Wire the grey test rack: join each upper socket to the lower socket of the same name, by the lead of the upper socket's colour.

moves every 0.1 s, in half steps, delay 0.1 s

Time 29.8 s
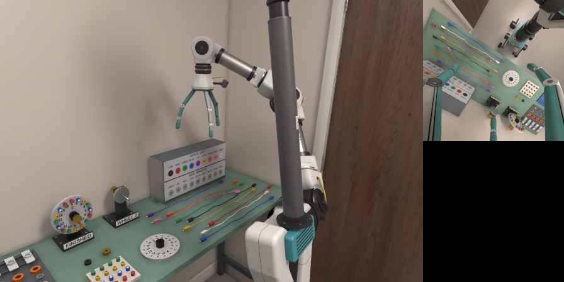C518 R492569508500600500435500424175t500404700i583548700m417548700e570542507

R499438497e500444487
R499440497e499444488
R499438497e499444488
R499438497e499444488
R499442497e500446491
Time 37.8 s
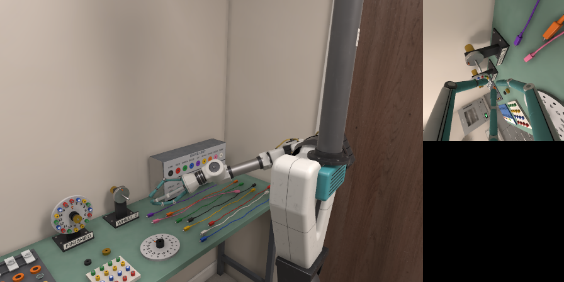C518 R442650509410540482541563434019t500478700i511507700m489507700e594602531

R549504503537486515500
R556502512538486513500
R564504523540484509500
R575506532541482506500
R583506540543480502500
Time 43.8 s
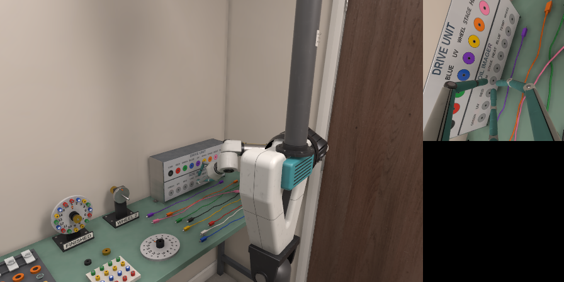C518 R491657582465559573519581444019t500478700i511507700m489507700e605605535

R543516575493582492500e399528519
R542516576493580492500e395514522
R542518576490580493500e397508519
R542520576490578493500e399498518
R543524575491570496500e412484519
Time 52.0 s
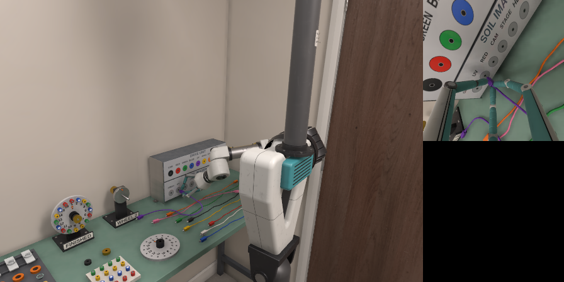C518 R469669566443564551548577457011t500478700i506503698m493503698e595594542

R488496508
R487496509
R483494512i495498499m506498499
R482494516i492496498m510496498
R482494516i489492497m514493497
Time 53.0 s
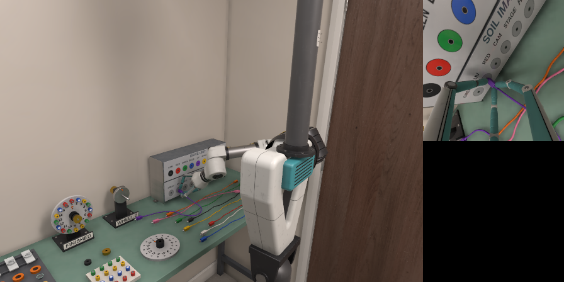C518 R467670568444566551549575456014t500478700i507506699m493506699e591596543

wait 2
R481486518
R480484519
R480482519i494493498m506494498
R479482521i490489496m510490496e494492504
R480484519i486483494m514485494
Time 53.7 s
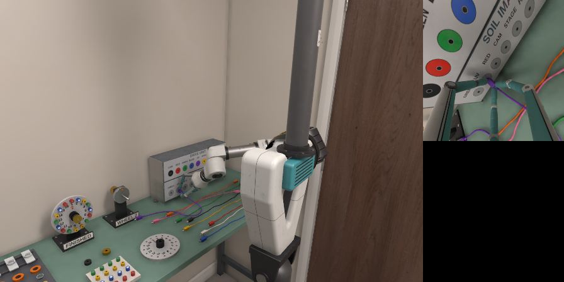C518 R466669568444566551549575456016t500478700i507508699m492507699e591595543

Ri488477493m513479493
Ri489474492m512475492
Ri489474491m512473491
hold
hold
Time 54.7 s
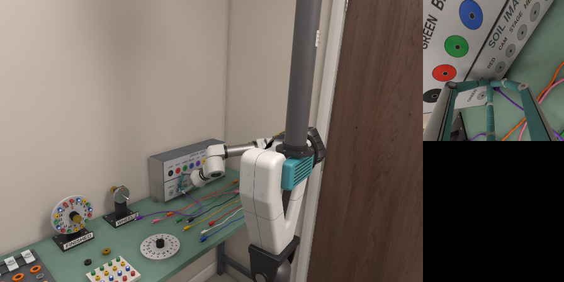C518 R465667570443564552547577457009t500478699i505497698m496496697e591595543

Rt500498501i495512501
Rt500502499i493516500
Rt500504499i493517501m502505501
R499498497500500500500t500503499i494517500
Ri494517501
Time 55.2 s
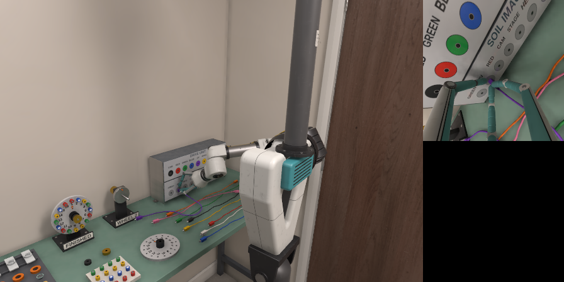C518 R466667569443563552547577458009t500476700i504499697m495498698e592595543

Ri494517501
Ri494515501
hold
Ri504516501m495505500
Ri507517500
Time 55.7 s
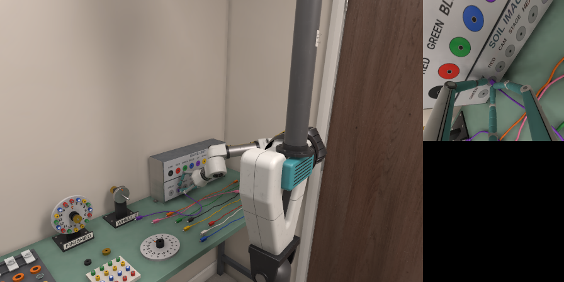C518 R466666569442563553546578458009t500478700i503504698m493502699e592594543

Ri506516499
Ri509516501m495506502
Ri513515504m498502501
Ri514506505m500501500
Ri503491503m501499500
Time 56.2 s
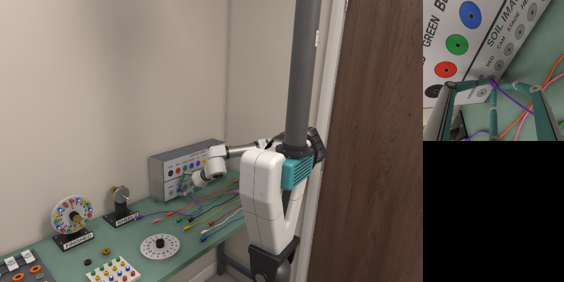C518 R466667569443563552547577457028t500478700i514521698m488508700e592595543

Ri496487501
Ri492489499
hold
hold
R514488489i499499500
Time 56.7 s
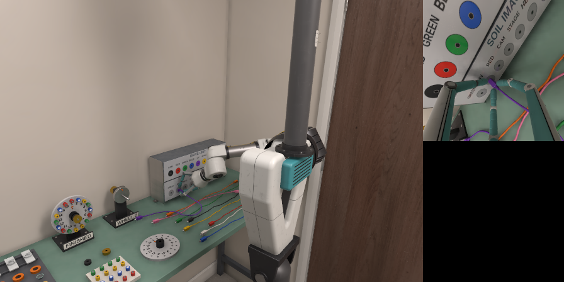C518 R466667569443563552547577457020t500478700i512508700m488507700e592595543

R528476482500502500500
R550464481500508500500
R568456487500518500500
R581460502501536498500
R587466518499552497500
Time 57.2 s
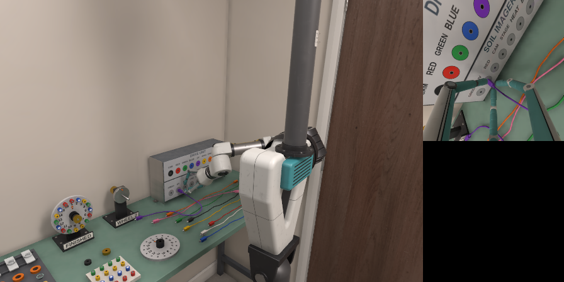C518 R474662567446563555544577455020t500478700i511507700m488507700e597592542

R591476537499566497500
R590482552499574497500e483506503
R589490565499580497500e471508506
R585496574498582499500
R581500581498582499500
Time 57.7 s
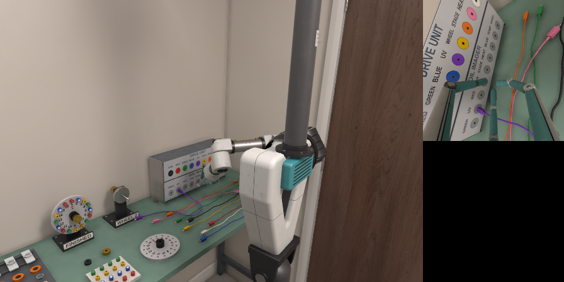C518 R494659578477565572520576438020t500478700i511507700m488507700e597592542

R581504583498582499500
R579508587499582497500
R578510589499582497500
R576514588498582499500e440500510
R575516590500580500500e434482514
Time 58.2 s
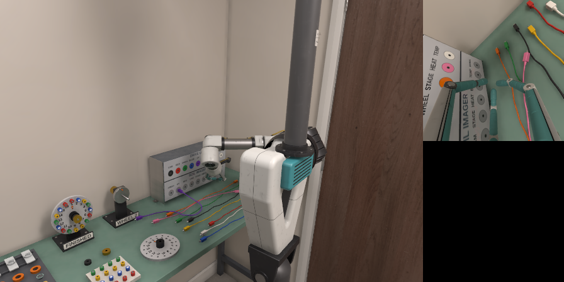C518 R515661597523567571481575436020t500478700i511507700m488507700e586596544

R573518586500574500500e436472515
R569522580500562500500e444472512
R563526569500546500500e461476508
R557532559502530501500e479488503
R543534542
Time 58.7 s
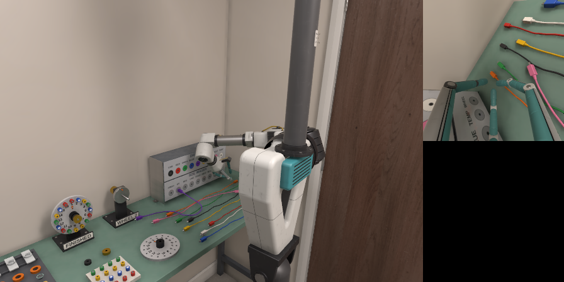C518 R529666611549567556458574448020t500478700i511507700m488507700e577591546

R528532526
R515522511
R507510503500500500500
R503502499
hold
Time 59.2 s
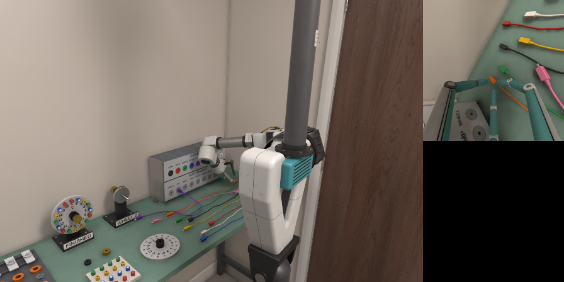C518 R533672616551567554455575451020t500478700i511507700m488507700e575592546

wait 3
R505510504
R511522509501500503500
R516530514
R514530513
R513524510
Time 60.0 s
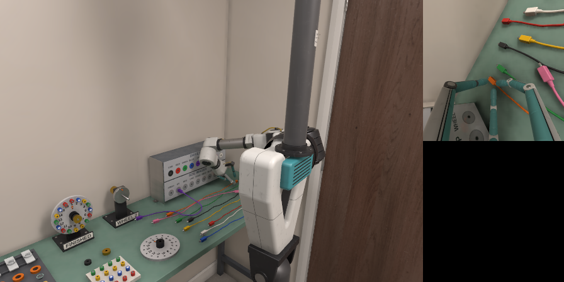C518 R534675617551567554455574451020t500478700i511507700m488507700e575593545

R509518509
hold
R504502502
Rm499502500
Ri501502501m499503500
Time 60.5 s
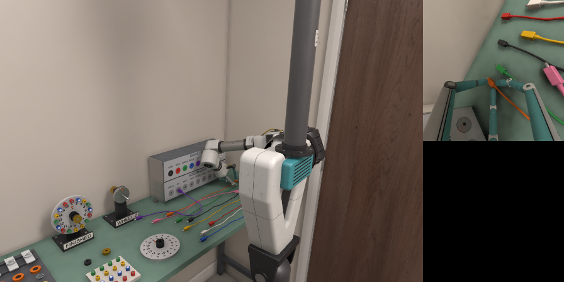C518 R536678619550567554454574451018t500478700i511506699m489505700e575594545

Ri502503501m498504500
Ri502505502m498505501
Ri503506502m497506501
Ri490498499m510498500
Rm509499500
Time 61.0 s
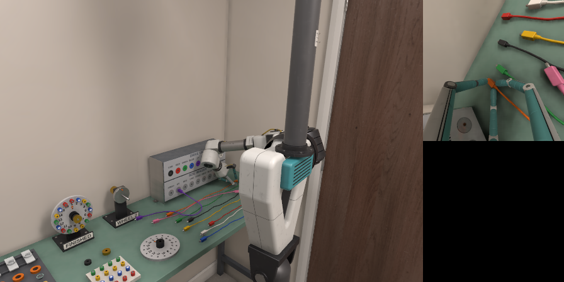C518 R536678619550567555454574451018t500478700i510506700m489506699e575594545

Ri489497498
Ri487496496m511497498
Ri485495495m513497497
Ri484496494m515496495
hold
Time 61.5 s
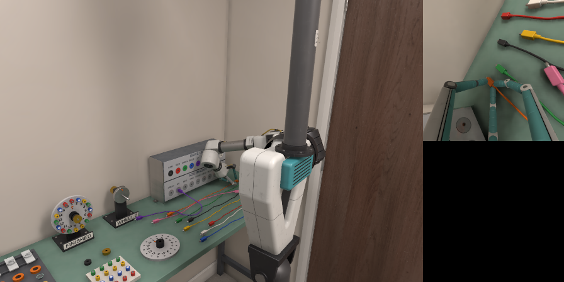C518 R536679619550567555454574451012t500478700i507502700m492503700e575594545

hold
hold
hold
R500478496i492499496m509499495
R498460490i489498494m512499494
R491442481500490500500i486498493m514499493
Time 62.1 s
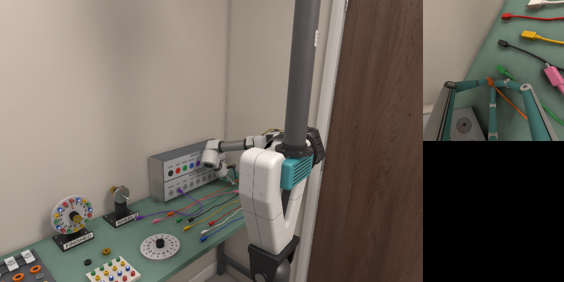C518 R536678619550567554454574451012t500478700i507502699m492502699e576594545

R486434467500480500500i482498492m519498492
R481438456500462500500i478497492m523498491
R479446446500450500500i477498492m524498491
R477456439500440500500
R475464434500436500500
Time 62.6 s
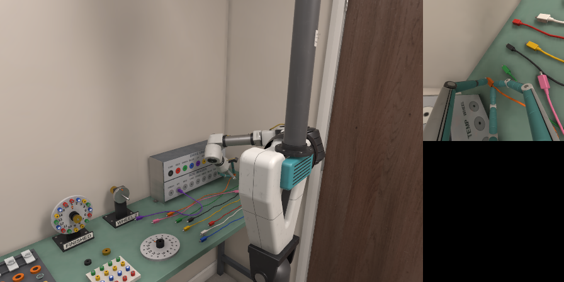C518 R532666612535567565468574441012t500478700i507503698m493503698e589587545

R473472430500434500500
R471478429501434498500
R471484429501432498500
R471488429500432500500
R470490431498432499500
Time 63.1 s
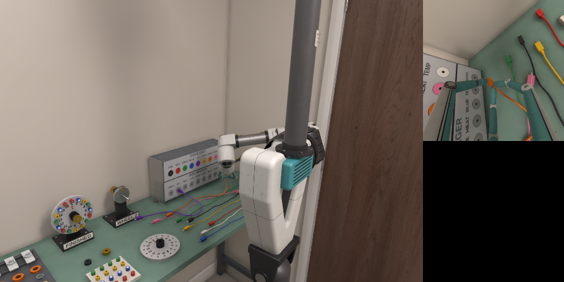C518 R524662601506567574495575433012t500478700i507503698m493503698e603583542

R466492434498432499500
R462494439500432500500
R457498445499432502500
R453502454499432502500
R447506462499432502500
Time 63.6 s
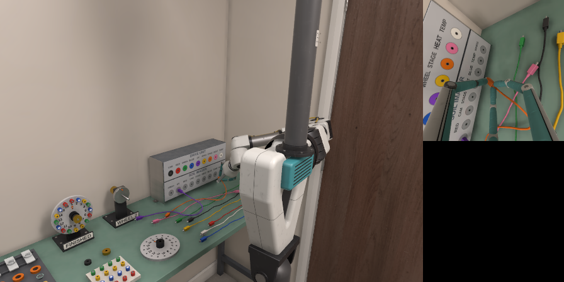C518 R514662588469567567529574439012t500478700i507503698m493503698e618577536

R442512478500436500500
R439518494500444500500
R438522511501458503500
R437524522501474503500
R446522526501486503500e460512521
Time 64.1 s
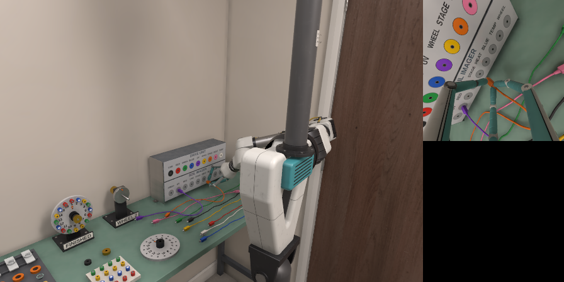C518 R502665586448567553548574452012t500478700i507503698m493503698e620577535

R459518523e463510518
R475508515
hold
hold
hold
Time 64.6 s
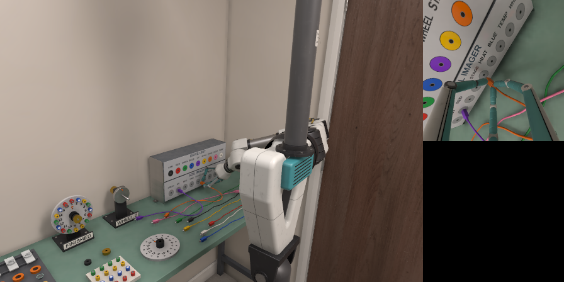C518 R495668590446567551549574455012t500478700i507503698m493503698e613579538

hold
hold
hold
hold
hold
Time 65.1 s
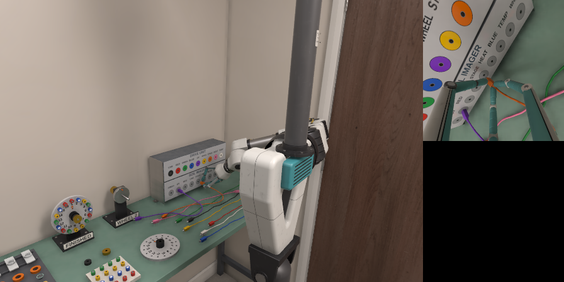C518 R495668590446567551549574455012t500478700i507503698m493503698e613579539

hold
R496500498502506501500
R491502500505510504500
R488500501
R489498506
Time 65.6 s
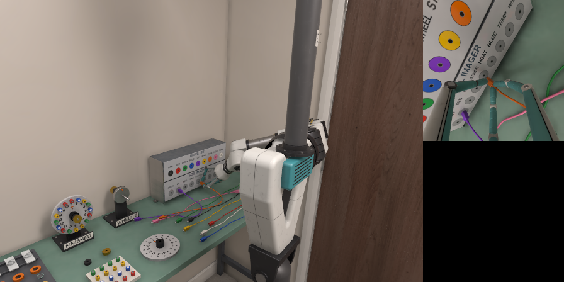C518 R494669590446565553546576454012t500478700i507503698m493503698e612580539

R490496507
R490496507
R488496508
R485496509
R484496510
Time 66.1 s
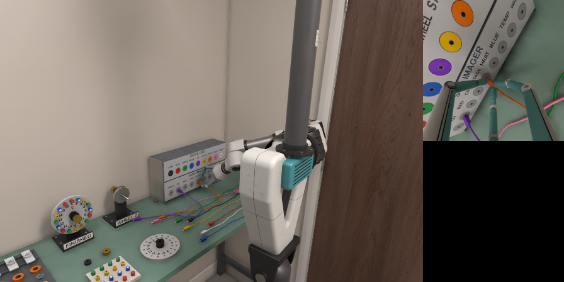C518 R492669592447565554546576454012t500478700i507504698m493504698e610581540

R483494514i492496499m507495499
R483494514i488493497m511492498
R483492514i485489495m513488497
R483492514i484485493m514485495
R479492517i483482491m516481492
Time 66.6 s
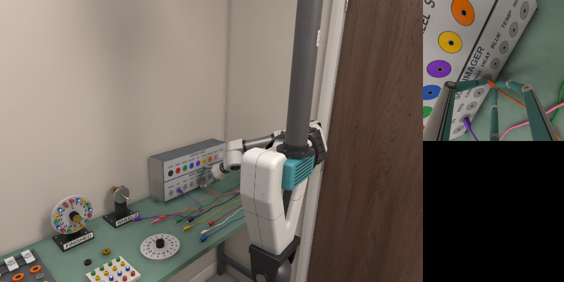C518 R491669593447566554546575453016t500478700i507507700m492507701e608582540

Ri483480490m516479490
hold
hold
Ri493496498m507496498
Ri488499497m511498497
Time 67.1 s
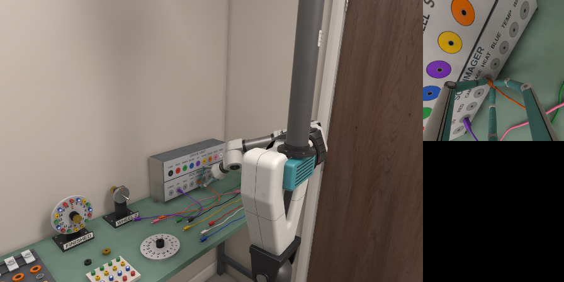C518 R491669594448566554546575453013t500478700i508501699m492502699e607582541

Ri483499496m515498495
Ri480495495m519492494
R488500508i481492494m518489493
R496500500i481489493m517485492
R502502496
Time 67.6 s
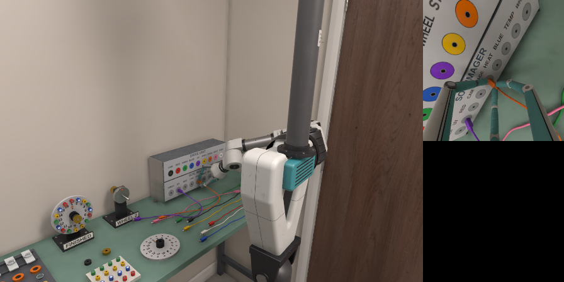C518 R490668594447566554546575453016t500478700i509507700m493508699e607582541

R506500492
R504496491
hold
Ri493500498m510501498
Ri489501496m514502497
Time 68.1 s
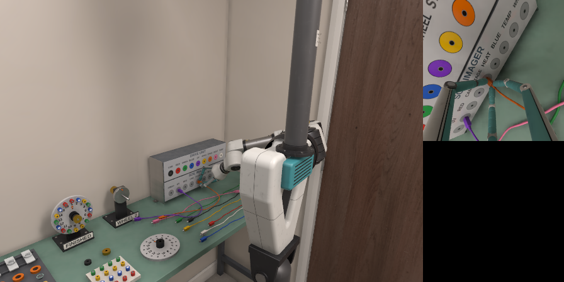C518 R491669593447565554546576454012t500478700i507501699m492500699e609582540

Ri485502495m519503496
R502498496i481501493m522502493
Ri477500491m525500491
Ri474498490m526499490
Ri503502500m495503500
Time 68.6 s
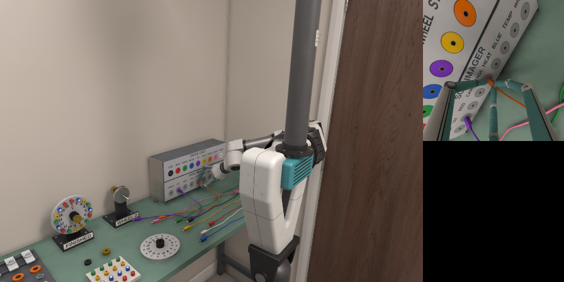C518 R491669593446565554545576454012t500478700i508504699m494504700e609582540

Ri505502500m491505500
Ri506504500m488507500
Rm492505500
Ri500501500m500499500
Rm505497500
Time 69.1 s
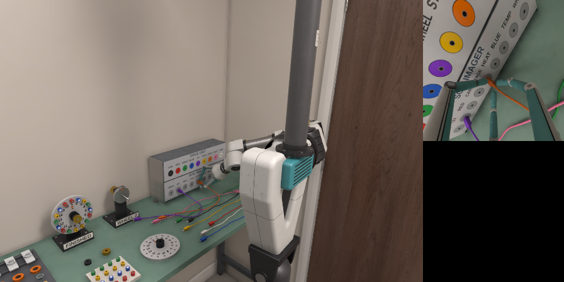C518 R491669593447565554546576454025t500478700i514507700m483510700e609582540

Ri498499500
Rm503498500
hold
hold
R510486487
R523476478500502500500
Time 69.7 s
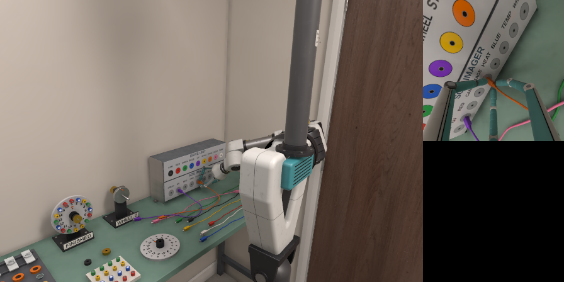C518 R491669593447565554546576454020t500478700i512506699m489507700e609582540

R536466470500506500500
R541462464500514500500
R537466467499528497500
R533472471497542497500
R529476476494558495500
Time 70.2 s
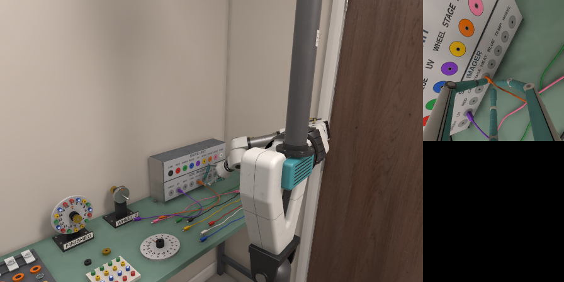C518 R499663588454566560540575448020t500478700i512506699m489507700e614579538

R527478479494570495500
R528480482491578496500e420518529
R529484485493582497500
R533486491493582497500
R533490495493582497500
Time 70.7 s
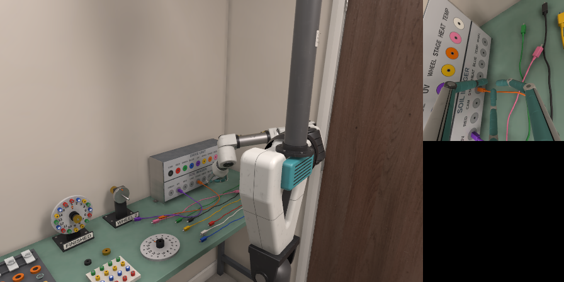C518 R506660586486570570513571431019t500478700i512506699m489507700e603582542

R533492500490582498500
R534496502489582499500
R532500506491582500500
R533504509493582501500
R534506511492582503500
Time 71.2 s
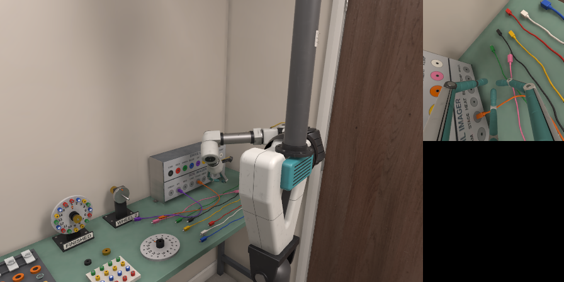C518 R516660586524575562473566430019t500478700i512506699m489507700e587587546

R534508513491582505500e446506504
R534510513493582506500e450498503
R533512515495580506500e452490504
R533516515497578507500e459490503
R531518514497576507500
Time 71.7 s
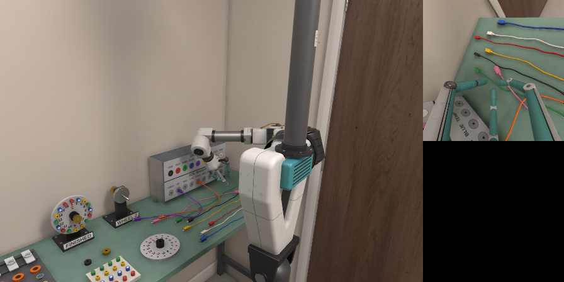C518 R525664588551579533434561456019t500478700i512506699m489507700e574588547

R530524512497566507500
R524528509499552506500
R519532507500532504500
R513532501501518503500
R507524499
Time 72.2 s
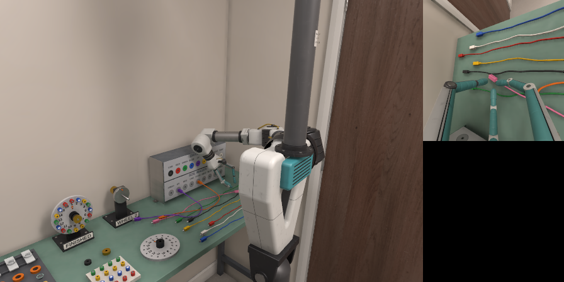C518 R530669589556581514421558479019t500478700i512506699m489507700e570589546

R503512497500502500500
hold
hold
hold
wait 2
R506500496502494496500
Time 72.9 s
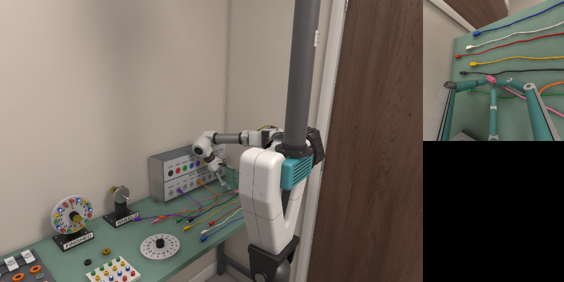C518 R530672589557581513421558481019t500478700i512506699m489507700e570591546

R511504496503486493500
R513510495505478489500
R512514492507472485500
R510518492507474485500
R508520493506478487500
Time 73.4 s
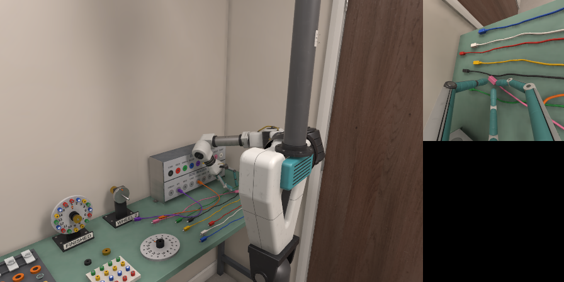C518 R532674589559577522427563473019t500478700i512506699m489507700e571591546

R506522496
R508522497
R509516500
R511510501
R509506500
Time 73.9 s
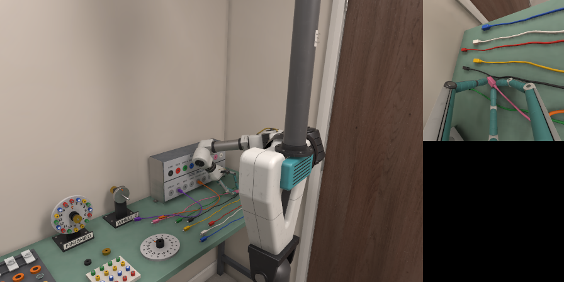C518 R534678590561574528432567469019t500478700i512506699m489506700e571593545

R505502498
Ri500501500m500502500
Ri500503501
Ri500504501m499504500
Ri500505502m499506501
Ri490498500m510499499
Ri490499500
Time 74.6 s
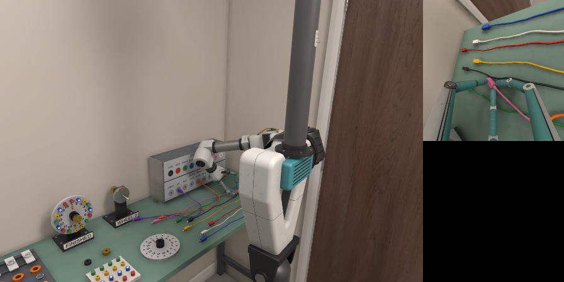C518 R535678590561574528432567469019t500478700i511506699m489506699e571593545

Ri489497498
Ri486496495m511497498
Ri484496494m512496497
Rm514496496
hold
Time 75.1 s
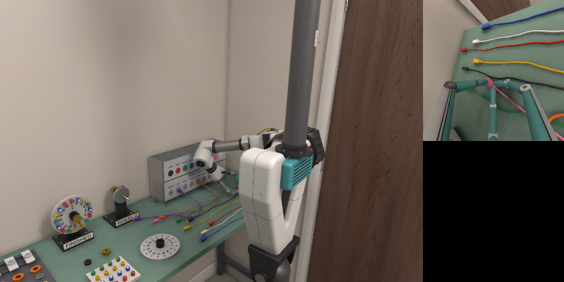C518 R535679590561574528432567469013t500478700i507503700m492503700e571593545

hold
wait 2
R499480497i493499496m510498496
R497460497i490500494m514497493
R492440494500496500500i489500494m517497493
R488430492500490500500i484500493m519497492
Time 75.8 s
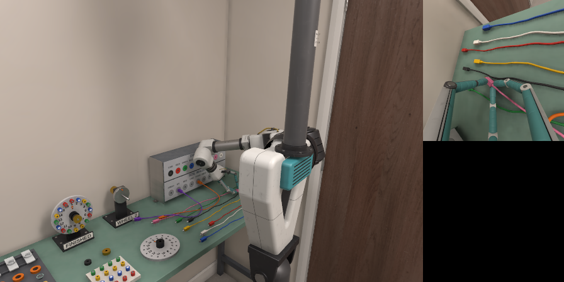C518 R535676590561574528432567469012t500478700i508502699m493502699e572592546

R485434489500476500500i478499492m522497491
R486446487500462500500i475500492m524495490
R483458484501450498500
R484466482501440498500
R481472480501436498500i493498499m504498499
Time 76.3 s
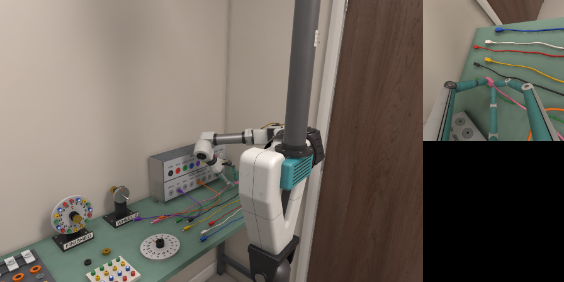C518 R531665589553574541441567455012t500478700i508503699m494503698e579586547

R478478481500434500500i488496498m507497499
R475484482498434499500i483495496m510496498
R474488484498434499500i479495494m515496496
R473492487500432500500i477495491m521496493
R474494490500432500500i478498491m526497490
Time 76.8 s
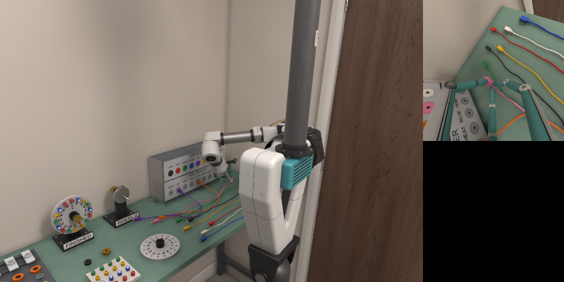C518 R525662587530574560467567433012t500478700i505501700m491501700e590583546

R473498496500432500500
R473500501500432500500
R475504506500432500500
R476504509502432501500
R479506512502432501500
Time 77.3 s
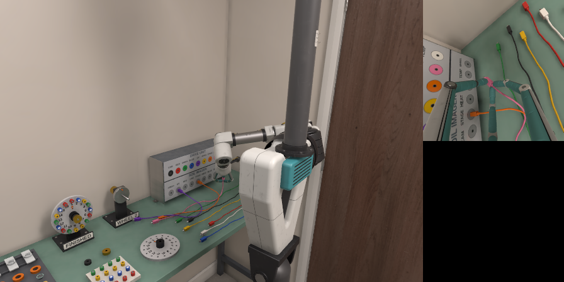C518 R518662588503574567497567426011t500478700i506501700m492502700e601580543

R478508514501432503500
R481508518499432502500
R480508519499432502500
R480508519500434500500
R478510523501438503500
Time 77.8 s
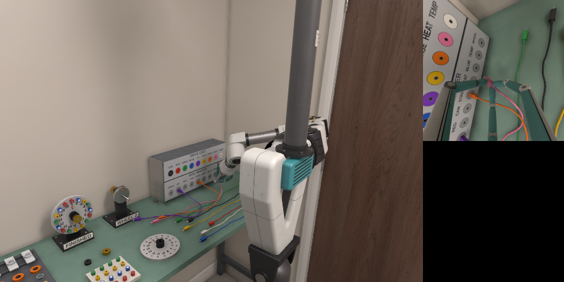C518 R511665592470575559534567434011t500478700i506501700m492502700e616576537

R475510526501450503500
R471512529501462503500
R470512528e480504511
R471512524502488501500e474506512
R480506515e480502511
